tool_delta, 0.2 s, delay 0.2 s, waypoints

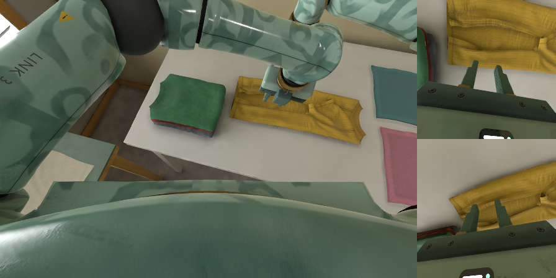R 240 398 420, 2 100 5, 94 -1 -33, 34. L 197 396 281, 9 97 24, 94 -1 -34, 34. Base. Head 0 69. Camera 1291, 0 93 36, 100 0 0

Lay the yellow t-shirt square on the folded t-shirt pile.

R500502500500500500500 L500501500500500500500 B504538535 E499498
